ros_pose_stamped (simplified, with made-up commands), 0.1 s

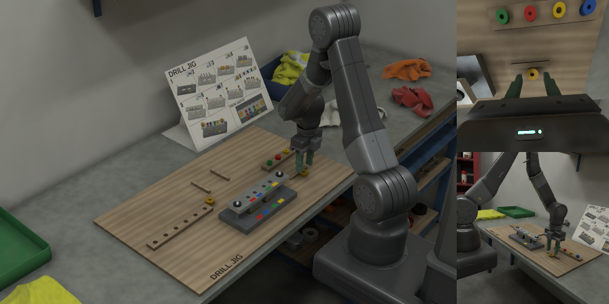R 448 -216 54, 0 0 -100, 1 -100 0, 44. Base. Camera -458 1136 1163, 56 -62 -55, -74 -68 0
pose: {position: {x: 0.4481, y: -0.2163, z: 0.0543}, orientation: {x: -1.000, y: -0.005, z: -0.001, w: 0.001}}
gripper: {position: 0.0443}
base: {forward: 0.0000, left: 0.0000, turn_left: 0.000}

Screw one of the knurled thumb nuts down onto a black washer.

pose: {position: {x: 0.4474, y: -0.2152, z: 0.0362}, orientation: {x: -1.000, y: -0.006, z: -0.001, w: 0.001}}
base: {forward: 0.0000, left: 0.0001, turn_left: 0.000}
